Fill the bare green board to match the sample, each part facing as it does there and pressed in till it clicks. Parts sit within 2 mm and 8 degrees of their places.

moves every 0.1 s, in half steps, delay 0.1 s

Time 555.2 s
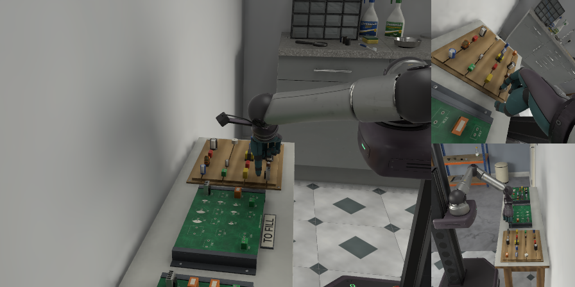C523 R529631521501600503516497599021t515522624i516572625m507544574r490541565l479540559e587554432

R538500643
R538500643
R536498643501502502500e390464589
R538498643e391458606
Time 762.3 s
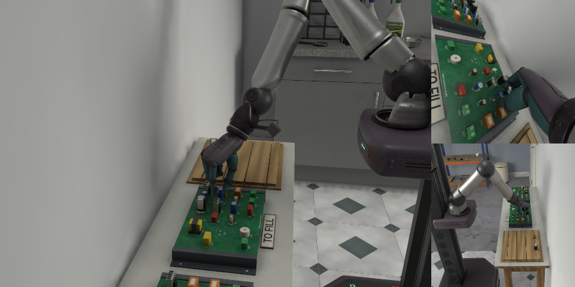C523 R502632490497600499417497444003t518534624i516558626m506545563r490543556l478542551e562511548

Rt499515495
hold
hold
R501500502499496503500
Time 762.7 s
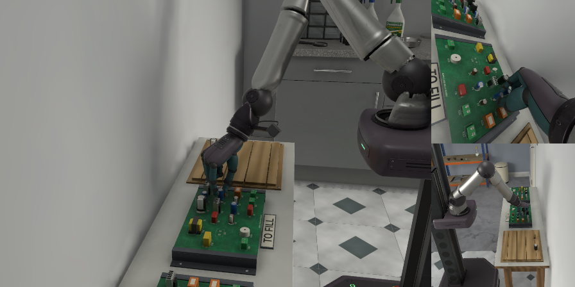C523 R502633491497600499417496444003t516534624i516559626m506545563r490543556l478542551e561512548

R500502504499494503500
R500506504499494503500
R501508502
R501508502
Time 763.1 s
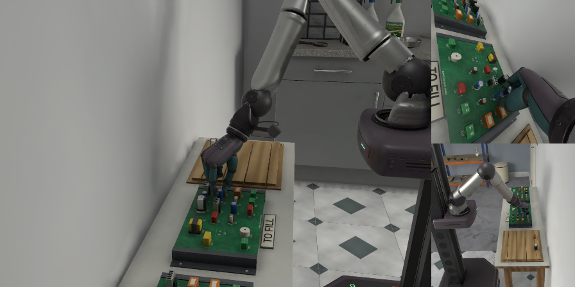C523 R501634491496600498419495442003t516534624i516559626m506545563r490543556l478542551e561513551

R501508502
hold
R502504499
hold
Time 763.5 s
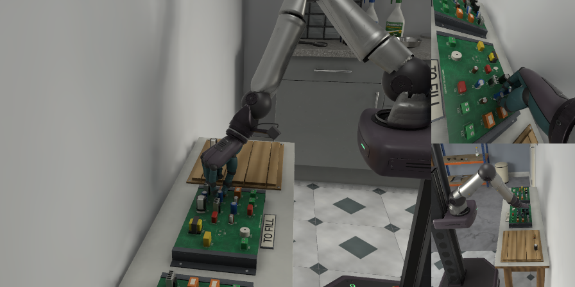C523 R501635491495600498419495442003t516534624i516559626m506545563r490543556l478542551e560515552

hold
R503500501
R503496501
hold
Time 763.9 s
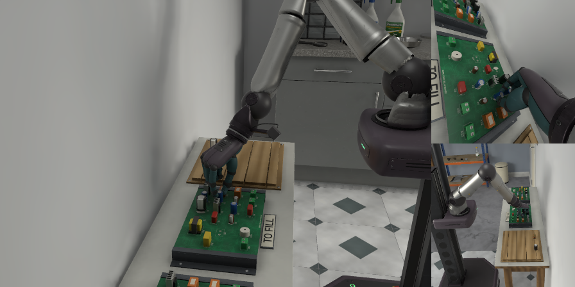C523 R501635491495600498419495442003t516534624i516559626m506545563r490543556l478542551e560515552

R502496499
R502498499
R502500499t502515495
R502502499
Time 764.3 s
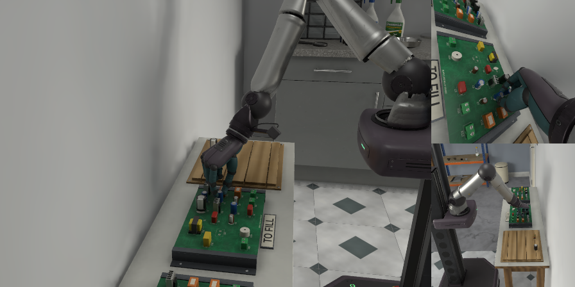C523 R501635491495600498419495442003t516534624i516559626m506545563r490543556l478542551e560515551

R502504499
hold
hold
hold
Rt503522492i504476490
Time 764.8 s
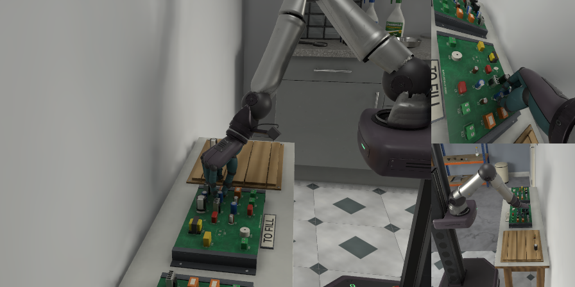C523 R501635491495600498419495442003t516534624i516559626m506545563r490543556l478542551e560515552

R503504501t504528488i505471486
R503508501t504529487i506470485
R503510501
R504512500
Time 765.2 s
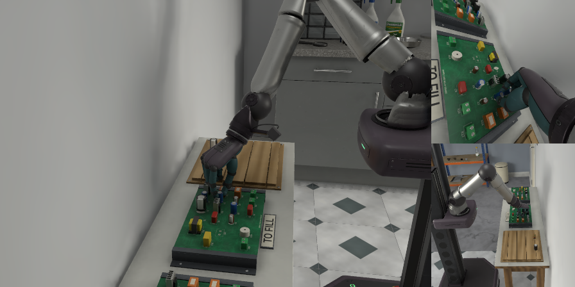C523 R501635491495600498419495442002t516534624i516558626m506545563r490543556l478542551e560515552

R504514500
hold
R503512503
hold
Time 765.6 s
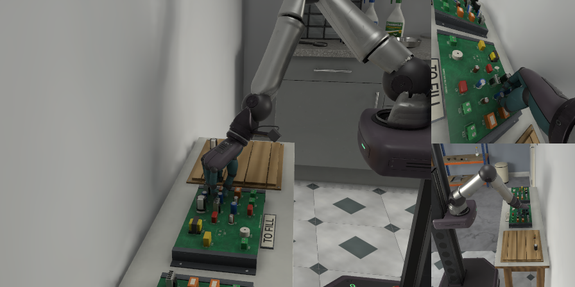C523 R501636491495600498419495442002t516534623i516558626m506545563r490543556l478542551e559516552

R503510501
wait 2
R503504501t502515495i503484494
R503500501t500501500i500499500
Rt500498500i500502500
R503500501t500496500i499504500
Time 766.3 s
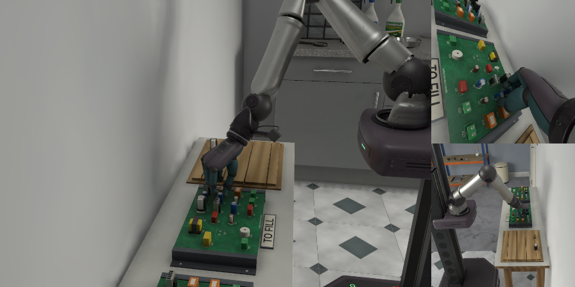C523 R501636491495600498419495442003t516534624i516558626m506545563r490543556l478542551e560516552

Rt500496500i499504500
hold
Rt500499500i500503500m500500503r500498504l501498502
R503496501m500499504r500499503l500499503
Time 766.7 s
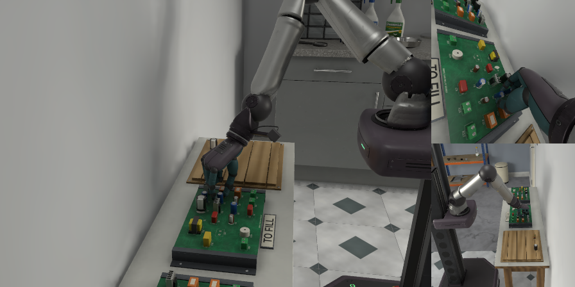C523 R502636491495600498419495442010t515529624i515563626m506545563r490543556l478542551e560516552

R503486501m500499508r500498507l501498505
R501472506500502500500l500499504
R496462532500512500500r500500504
R492458562500524500500t500498501i500501500m500500502r500500502l500500502
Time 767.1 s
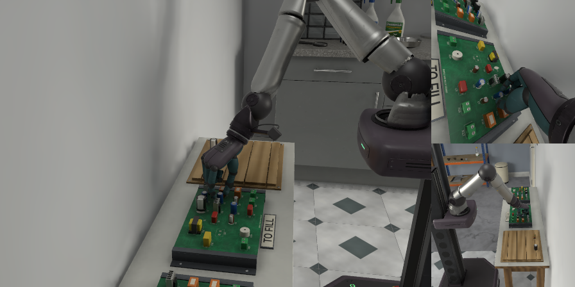C523 R502635491495600498419495442010t515529624i515565626m507543569r490541562l479540555e561515552

R487466595499536498500m500500502r500500502
R484478614499544498500m500500502l500500502
R482488625499548498500m500500502r500500501
R482496630500550500500l501500501
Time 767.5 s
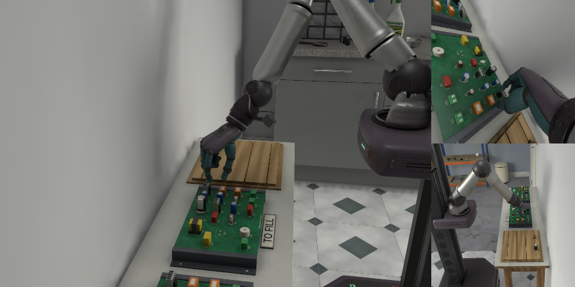C523 R500629504496600499410496456013t515527625i515567626m507543573r490541565l478540558e568509552

R481498632500550500500
R481498632500550500500
R480498631500550500500e515496509
R482502630500550500500e506498504
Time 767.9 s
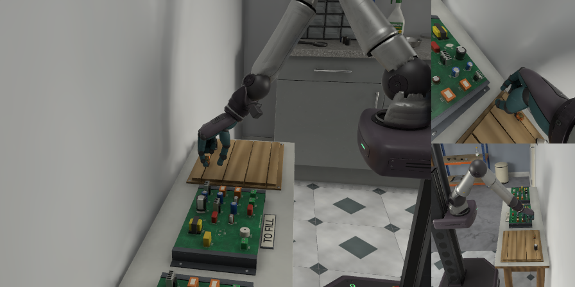C523 R496629524496600499402496482013t515527625i515567626m507543574r490541566l479540559e572507555

R483508623500548500500e498504505
R485516611500544500500e490512507
R488524584500532500500e486520513
R494528553502520499500e483524516
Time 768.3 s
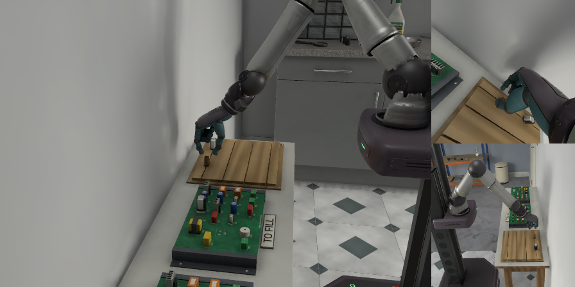C523 R493629542496600500400496506013t515527625i515567626m507543574r490541566l479540559e573507556

R497522528502510499500
R500514511
hold
hold
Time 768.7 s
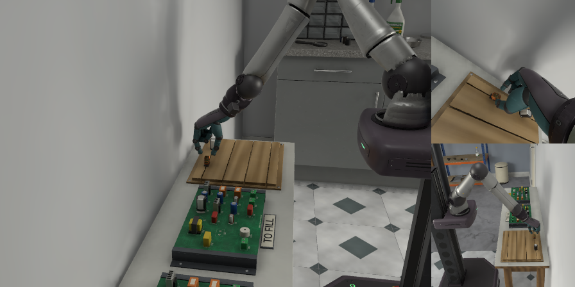C523 R492633551497600500402497518013t515527625i515567626m507543574r490541566l479540559e571510558

hold
R502508499500498500500
R501516497500496500500
R502524499
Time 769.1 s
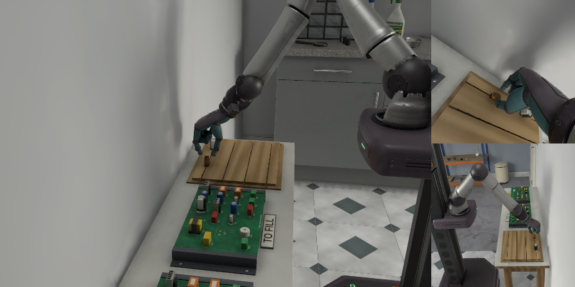C523 R492634551497600501402497518013t515527625i515567626m507543574r490541566l479540559e571511559

R502524499t500506500i500493500
R502520499
R502514499t500506500i501492500
Rt500506500i501493500
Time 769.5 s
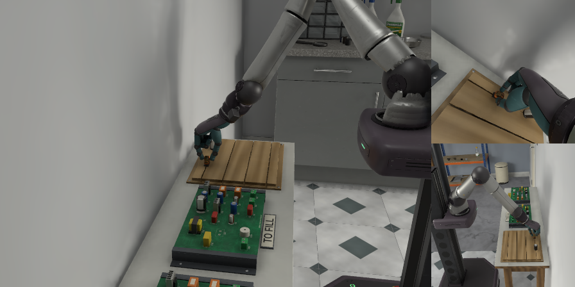C523 R492638551497600501401497516005t515532625i515561626m507543574r490541566l479540559e570514562

R502504499t500502499i501496499
Rt500507497i501491496m500500499r500500499l500500499
Rt501513495i502486494m500500497r500500497l500500497
Rt502517494i503483493
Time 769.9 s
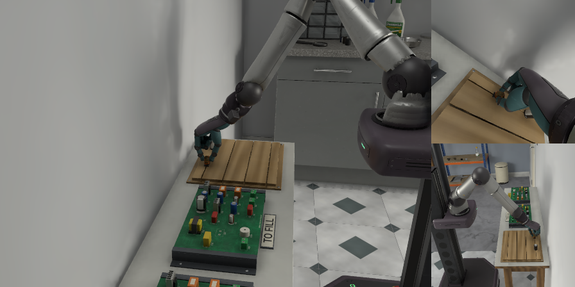C523 R492639551497600501401497516003t515533624i516558626m507543574r490541565l479540559e569515563

Ri503484494m500500497r500500497l501500498
R502494499m500500497r500500497l501501498
R502482499t501515495m500500497l500501498
R501458497m500500497r500500497l500500498
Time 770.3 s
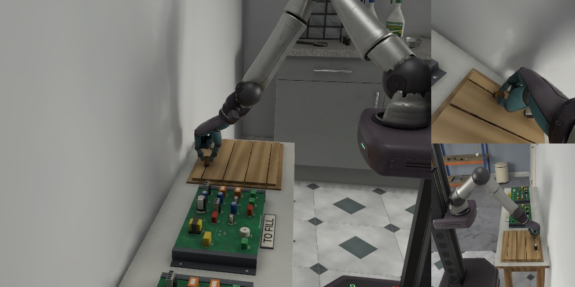C523 R492639551497600501401497516002t515534624i516558626m507543569r490541561l479540555e569515563

R503428492m500500497l500500498
R505418467t502516495m500500497r500501497l500501498
R508426429
R512450392m500500497l500501498
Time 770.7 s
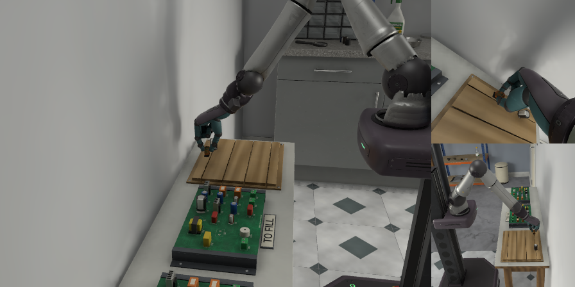C523 R492629549497600501401496516002t515534624i516558626m507544566r490541558l479541553e572507555

R513472370m500501498r499501498e490466411
R516488360502502499500e482478418
R518496359e477486423
R517498358
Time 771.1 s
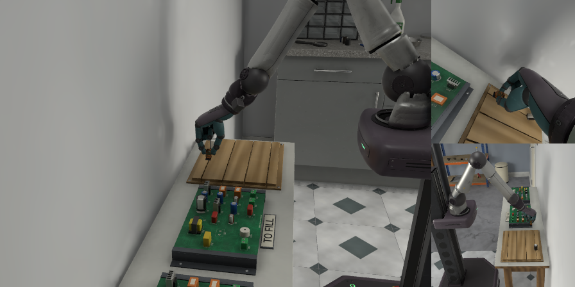C523 R494624528497600501401496517003t515534624i516558626m507544563r490542556l478542551e571500541

R517500358
R517500358
R517498358
R517498358500502500500e474508435
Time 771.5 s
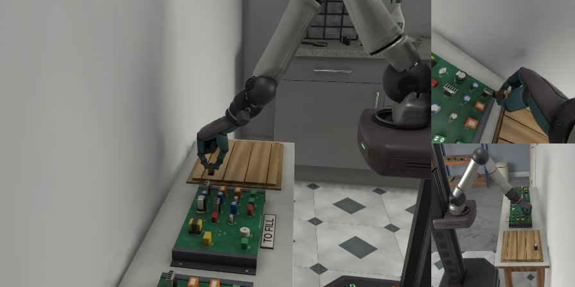C523 R496624505497600502402497517003t515534624i516558626m507544563r490542556l478542551e567499528

R517498358e473514438
R519500357502502499500e470518437
R519500359
R518504361
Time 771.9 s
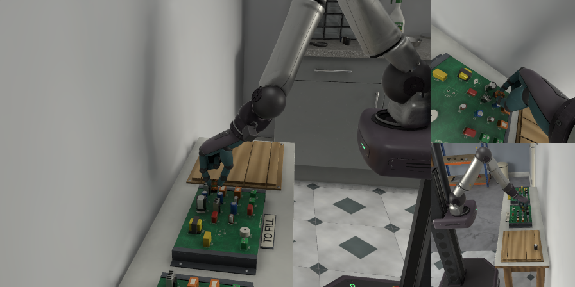C523 R498624485497600502402497518003t515534624i516558626m507544563r490542556l478542551e563501518

R517514368t503516495m500501499r500501500
R514526391
R510536424
R507538456
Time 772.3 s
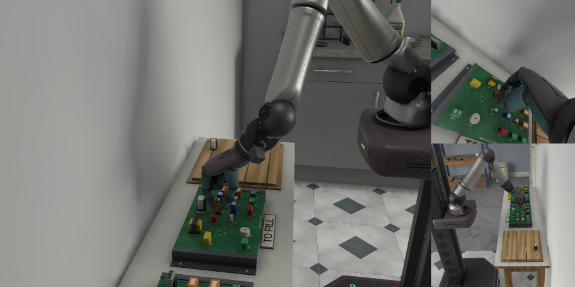C523 R501627462497600503402497518003t516534624i516558626m507545563r490543556l478542551e557506507

R503532481
R502522495
R502516499
R503510501
